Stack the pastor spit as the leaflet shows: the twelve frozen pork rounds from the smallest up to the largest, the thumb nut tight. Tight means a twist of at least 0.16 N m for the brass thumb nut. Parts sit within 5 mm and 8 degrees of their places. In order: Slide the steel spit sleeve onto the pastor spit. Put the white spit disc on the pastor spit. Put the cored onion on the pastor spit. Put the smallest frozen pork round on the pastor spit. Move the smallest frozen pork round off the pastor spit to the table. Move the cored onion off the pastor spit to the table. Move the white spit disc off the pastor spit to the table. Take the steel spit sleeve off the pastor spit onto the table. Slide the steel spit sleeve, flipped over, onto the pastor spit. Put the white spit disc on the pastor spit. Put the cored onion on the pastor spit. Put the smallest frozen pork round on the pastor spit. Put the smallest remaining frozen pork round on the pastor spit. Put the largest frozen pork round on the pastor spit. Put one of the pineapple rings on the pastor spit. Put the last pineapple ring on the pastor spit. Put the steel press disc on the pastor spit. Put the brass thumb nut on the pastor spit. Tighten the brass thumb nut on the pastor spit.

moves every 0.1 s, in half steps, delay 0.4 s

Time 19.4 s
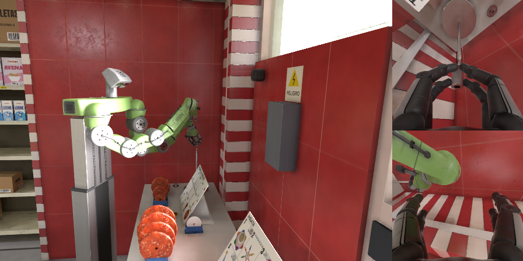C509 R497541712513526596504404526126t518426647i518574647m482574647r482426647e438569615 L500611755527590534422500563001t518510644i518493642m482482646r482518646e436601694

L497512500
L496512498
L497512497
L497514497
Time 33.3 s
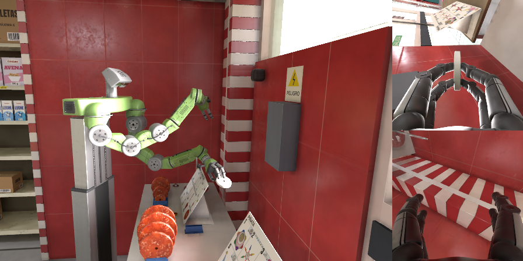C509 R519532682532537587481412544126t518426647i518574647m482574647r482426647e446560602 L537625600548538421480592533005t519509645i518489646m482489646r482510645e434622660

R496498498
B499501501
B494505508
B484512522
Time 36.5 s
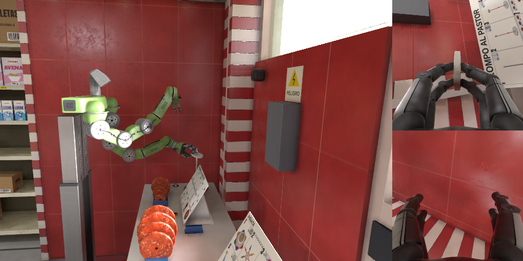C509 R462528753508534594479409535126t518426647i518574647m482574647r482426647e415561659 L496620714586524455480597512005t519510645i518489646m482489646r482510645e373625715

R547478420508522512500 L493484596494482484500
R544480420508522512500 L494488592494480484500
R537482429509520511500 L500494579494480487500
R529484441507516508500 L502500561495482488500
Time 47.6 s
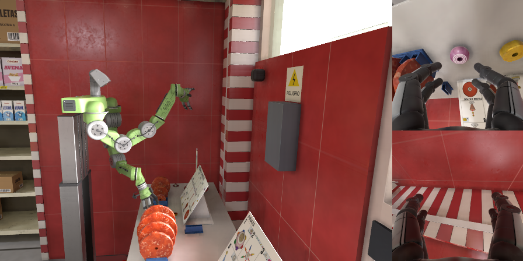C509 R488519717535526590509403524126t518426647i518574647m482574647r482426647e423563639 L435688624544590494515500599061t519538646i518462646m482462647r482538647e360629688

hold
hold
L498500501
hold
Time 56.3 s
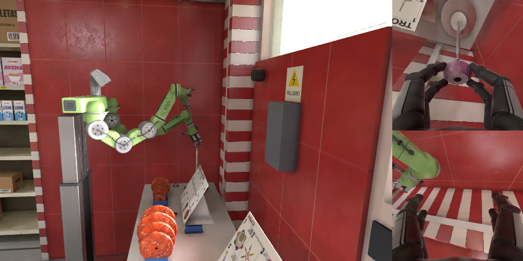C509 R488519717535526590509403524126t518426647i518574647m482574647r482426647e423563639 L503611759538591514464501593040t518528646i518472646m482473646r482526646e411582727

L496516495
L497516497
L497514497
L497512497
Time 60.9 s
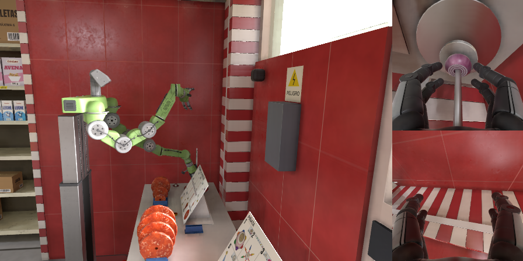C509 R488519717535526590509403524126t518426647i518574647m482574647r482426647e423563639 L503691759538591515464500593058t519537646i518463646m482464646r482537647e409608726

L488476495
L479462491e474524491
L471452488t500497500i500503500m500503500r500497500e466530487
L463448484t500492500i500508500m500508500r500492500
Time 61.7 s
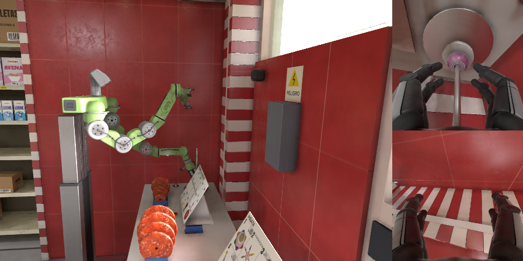C509 R488519717535526590509403524126t518426647i518574647m482574647r482426647e423563639 L498682757538591515464500593055t519535647i518464647m482465646r482535647e402614724

L438436471t500498500i500502500m500502500r500498500
L433436468t500499500
L430434465t500496499i500506498m500506498r500494498
L429432463500500503500t499500500i500501500m500501500r500499500
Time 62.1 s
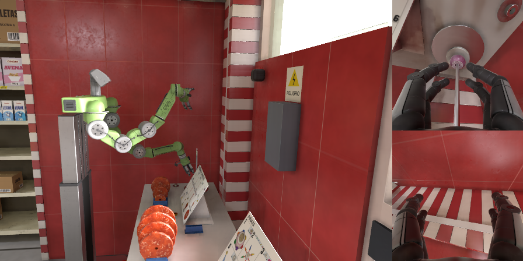C509 R488519717535526590509403524126t518426647i518574647m482574647r482426647e423563639 L487671753539591515464500593033t519524647i518475647m482476646r482525647e391619720

L428430462t500497499i500505499m500505499r500495499
L424432457498500504500t500500501i500500501m500499501r500501501
L423432456500502506500t500498500i500502500m500502500r500497500
L423434453501502507500t500500501i500499501m500498501r500502501
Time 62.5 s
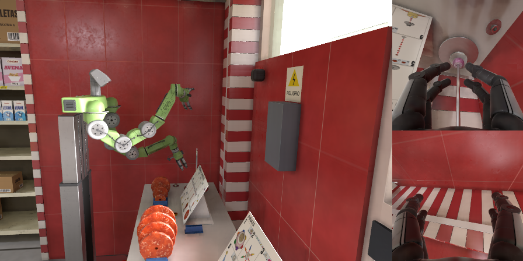C509 R488519717535526590509403524126t518426647i518574647m482574647r482426647e423563639 L473657746539591515464500593024t519520646i518480645m482480645r482520646e379621716

L423438450501502507500
L424444449501502507500
L426448448501504510500
L429456445501504510500
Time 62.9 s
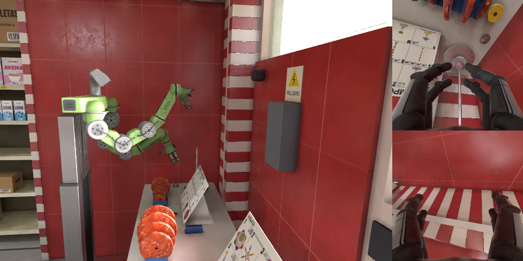C509 R488519717535526590509403524126t518426647i518574647m482574647r482426647e423563639 L457642737537591515464499593022t519519646i518481646m482482646r482518646e368620711

L432462442501504510500
L434474438502504514500e469480492
L437484430502506517500
L445504423502508517500e475482498
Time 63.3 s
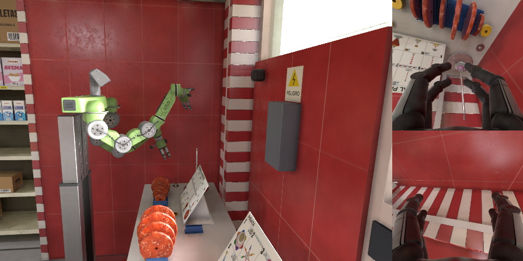C509 R488519717535526590509403524126t518426647i518574647m482574647r482426647e423563639 L441630727534593516466496594023t519520647i518480647m482480646r482520647e357615707

L454524418503508519500e483488499
L472550418504508520500e499498498
L490572421504510520500e515506495
L505588432503510519500e525516492
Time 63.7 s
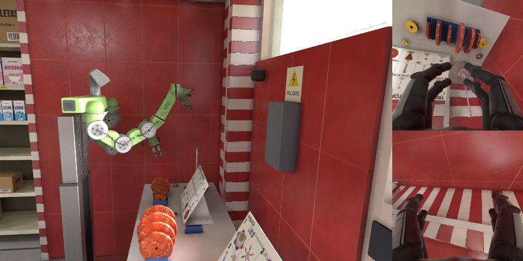C509 R488519717535526590509403524126t518426647i518574647m482574647r482426647e423563639 L429626715527595516470492595023t519520647i518480647m482480646r482520647e349610706

L517590443503508516500
L523590454502506514500
L526588459501504510500e537522484
L529586467499504508500e535516486
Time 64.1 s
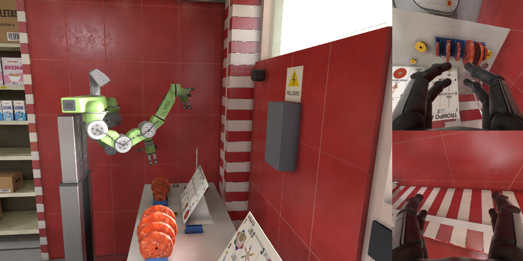C509 R488519717535526590509403524126t518426647i518574647m482574647r482426647e423563639 L423637697514597519478485596023t519520647i518480647m482480646r482520647e347610705

L533586471501506507500
L532578475501506504500
L528568481500504503500
L519548489
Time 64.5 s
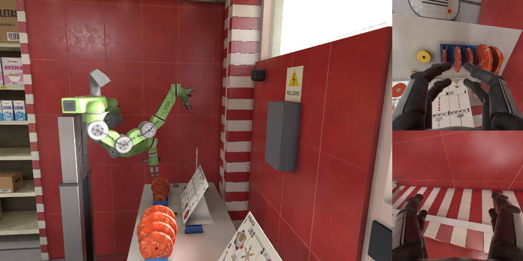C509 R489519717535526590510403524126t518426647i518574647m482574647r482426647e423563639 L428656688505598521483481597023t519520647i518480647m482480646r482520647e355614702

L510528494500500500500
L503512497
hold
hold
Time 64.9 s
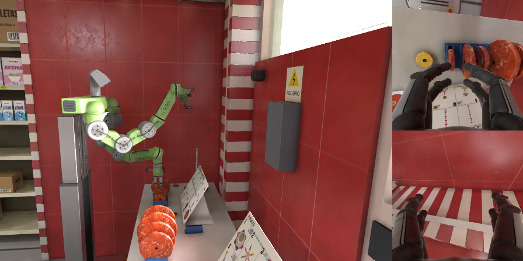C509 R488519717535526590509403524126t518426647i518574647m482574647r482426647e423563639 L435672684500598521487479597023t519520647i518480647m482480646r482520647e363619699

hold
hold
L499500498
L500502500
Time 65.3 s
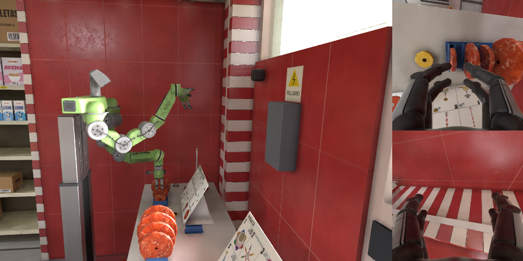C509 R488519717535526590509403524126t518426647i518574647m482574647r482426647e423563639 L436675683501598521487479597023t519520647i518480647m482480646r482520647e364620698

L500502500
hold
L499500498
hold
hold
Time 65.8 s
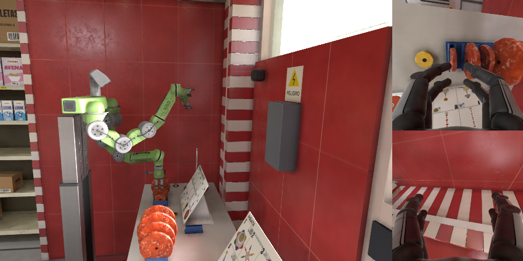C509 R488519717535526590509403524126t518426647i518574647m482574647r482426647e423563639 L436675683501598521487479597023t519520647i518480647m482480646r482520647e364620698

L498510501
L498526501
L497544503500502500500
L496554501
L496550501
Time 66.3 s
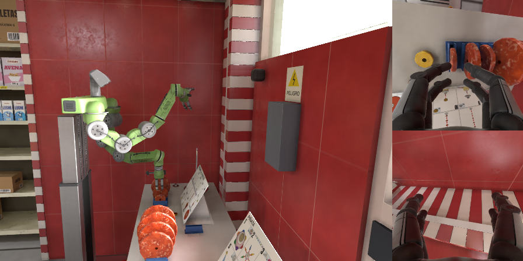C509 R488519717535526590509403524126t518426647i518574647m482574647r482426647e423563639 L436676683501598521487479597023t519520647i518480647m482480646r482520647e364620698

L497540500499500498500
L500530500
L500524500t500498500i500502500m500502500r500498500
L499518498t500496499i500505499m500504499r500495499
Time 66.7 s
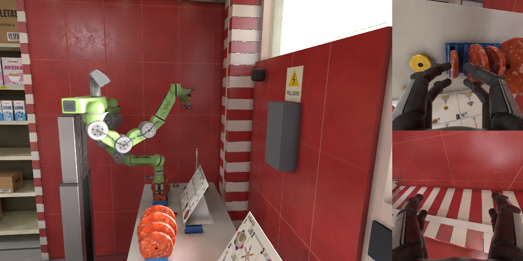C509 R488519717535526590509403524126t518426647i518574647m482574647r482426647e423563639 L436685684500598522488479597023t519520647i518480647m482480646r482520647e364623699

L499512498t500499500i500502500m500502500r500498500
hold
hold
Li500499500
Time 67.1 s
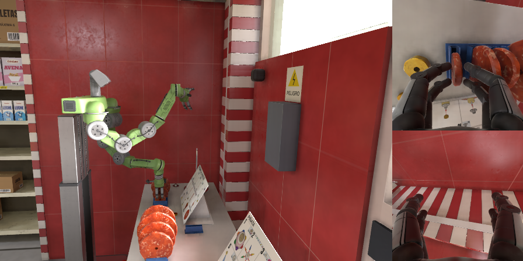C509 R488519717535526590509403524126t518426647i518574647m482574647r482426647e423563639 L436692684501598521488479597021t519519647i518481647m482481646r482519647e364625699

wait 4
L497498500
hold
hold
hold
L499502498t500495500i500505500m500505500r500495500
hold
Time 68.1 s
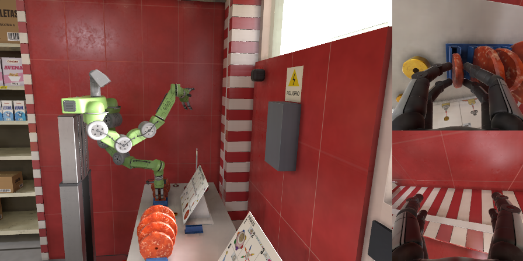C509 R488519717535526590509403524126t518426647i518574647m482574647r482426647e423563639 L436693684501598521488479597020t519518647i518482646m482482646r482518647e364626699

L498502501t500495500i500505500m500505500r500495500
Lt500499500i500501500m500501500r500499500
L497500500t500487494i500518492m500518492r500481491
Lt500475486i500534480m500534480r500465479
Lt500468479i500544468m500544468r500456468
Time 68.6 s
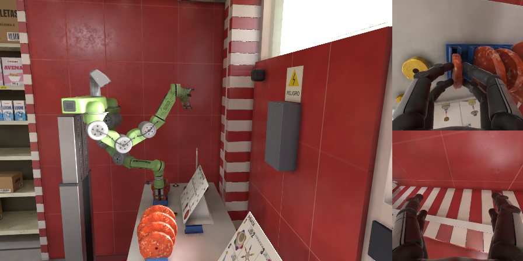C509 R488519717535526590509403524126t518426647i518574647m482574647r482426647e423563639 L436693684501598521488479597013t519515647i518485647m482485647r482515647e364626699

L500496500t500469480
L498486501t500470481r500458470
L497470500
L496444501503502500500
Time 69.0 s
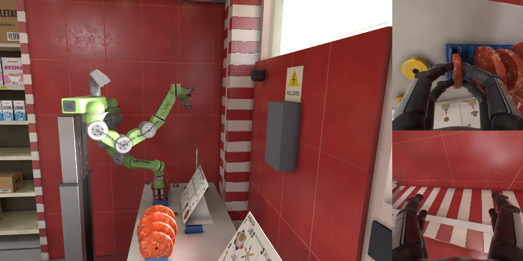C509 R488519717535526590509403524126t518426647i518574647m482574647r482426647e423563639 L436694684501598521488480597009t519512646i518487646m482487646r482512646e364626699

L498422501504502499500
L505408503509504498500
L516402507516506497500
L531400515520506496500
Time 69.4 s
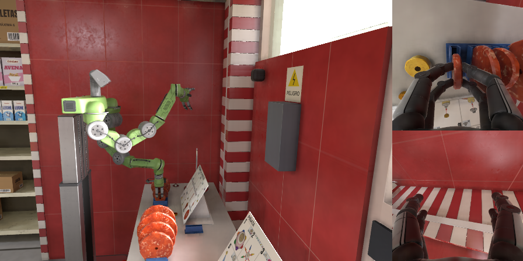C509 R488519717535526590509403524126t518426647i518574647m482574647r482426647e423563639 L436690684501598521488480597008t519511645i518487646m482487646r482511646e364625699

L544400520523508496500
L553404525526510493500
L557408530528510492500
L561414534529510494500
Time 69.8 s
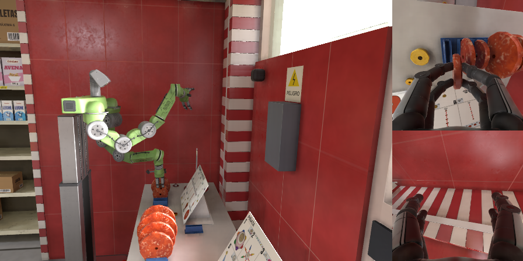C509 R488519717535526590509403524126t518426647i518574647m482574647r482426647e423563639 L439670685505596528491472596008t519511645i518487646m482487646r482511645e365620698

L564418540529510494500
L565422542529512491500
L566424546531514490500
L566430549533514490500
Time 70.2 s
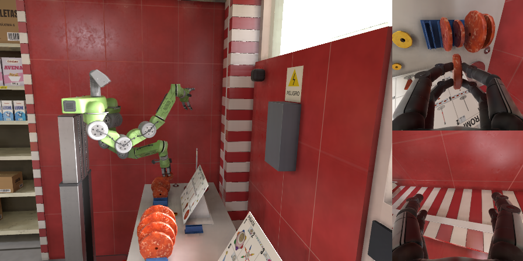C509 R488519717535526590509403524126t518426647i518574647m482574647r482426647e423563639 L449652691510590542495458591008t519511645i518487646m482487646r482511645e373613694

L564434553533514490500
L562438554535514488500
L558442556535514488500
L554448557535514488500
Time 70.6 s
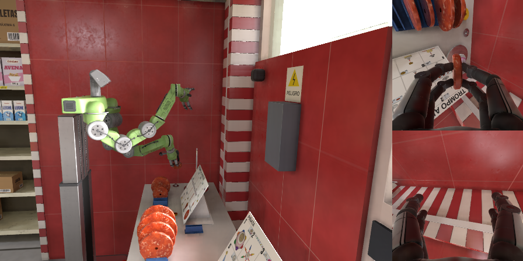C509 R488519717535526590509403524126t518426647i518574647m482574647r482426647e423563639 L466634702520577561501437578008t519511645i518487646m482487646r482511645e384610691

L551450559538516489500
L544456560538516489500
L538462560538516489500
L534470561538516489500t500471482
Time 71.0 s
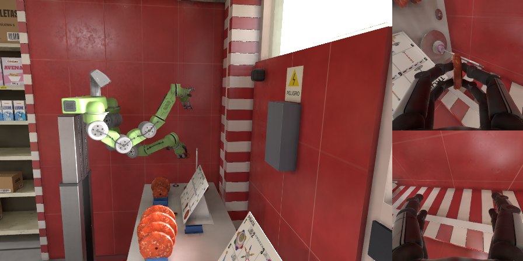C509 R488519717535526590509403524126t518426647i518574647m482574647r482426647e423563639 L478622713529561574502422563008t519511645i518487646m482487646r482511645e391610690

L529476562538518489500
L524484561538518489500
L518492561538516489500
L514502562538516489500
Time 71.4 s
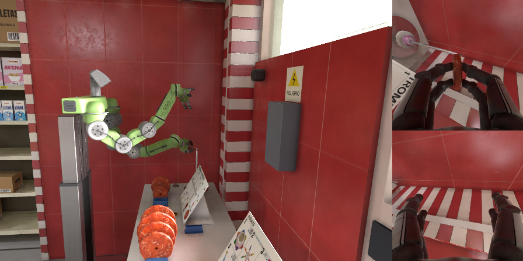C509 R488519717535526590509403524126t518426647i518574647m482574647r482426647e423563639 L488612726540538583502408540008t519511645i518487646m482487646r482511645e392612693

L511512562535516488500
L510528557533514490500
L510538549530512492500
L509534532522510495500
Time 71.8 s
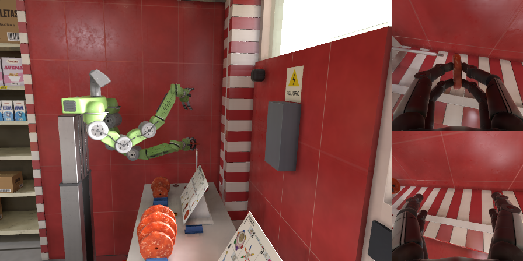C509 R488519717535526590509403524126t518426647i518574647m482574647r482426647e423563639 L495607739552512585498401515008t519511645i518487646m482487646r482511645e388617698

L506524516510508497500
L501514504504504499500
hold
hold
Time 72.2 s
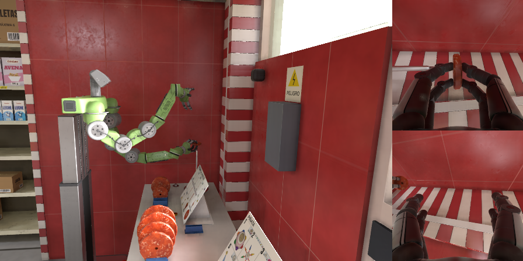C509 R488519717535526590509403524126t518426647i518574647m482574647r482426647e423563639 L498612753560487579492401490008t519511645i518487646m482487646r482511645e384623704

hold
hold
hold
L497502500497500503500
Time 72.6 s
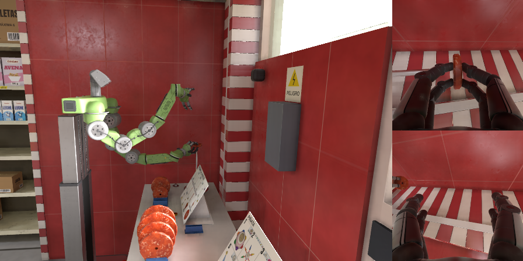C509 R488519717535526590509403524126t518426647i518574647m482574647r482426647e423563639 L499615754561484577491401487008t519511645i518487646m482487646r482511645e383625705

L496506501495500504500t500472483i500544468m500544468r500459471
L494508502494500505500
L494512502494500505500
L496514501
L497516500
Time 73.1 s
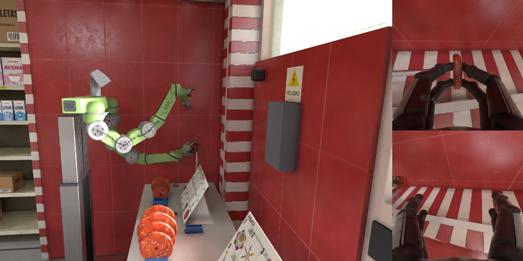C509 R488519717535526590509403524126t518426647i518574647m482574647r482426647e423563639 L499616754562486577492401488008t519511645i518487646m482487646r482511645e383625705

L499516498
L497514497
L497510497
L497506497
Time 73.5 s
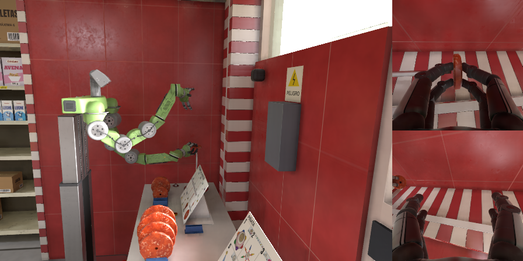C509 R488519717535526590509403524126t518426647i518574647m482574647r482426647e423563639 L498618755562490578495401491008t519511645i518487646m482487646r482511645e382625706

L497502500
hold
hold
L497498497
